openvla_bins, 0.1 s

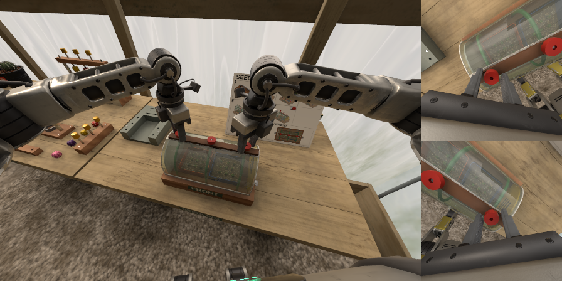R 109 16 427, 0 68 73, 82 -42 39, 36. L -104 -22 464, -1 68 73, 55 61 -56, 36. Base. Head -6 47. Camera 532, 0 -68 -73

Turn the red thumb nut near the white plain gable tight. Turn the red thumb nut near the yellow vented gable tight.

128 128 128 128 99 97 84 128 128 128 127 99 96 84 128 128 128 128 128
